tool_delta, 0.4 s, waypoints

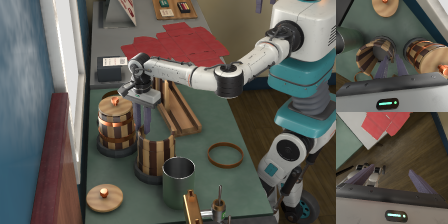R 462 809 2024, 0 100 0, 62 0 78, 128. L -87 967 1277, 0 100 0, -84 0 53, 26. Base. Camera 1130, 0 57 82, 100 0 0

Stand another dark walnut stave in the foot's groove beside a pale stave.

L500500496500500500504 B500500500
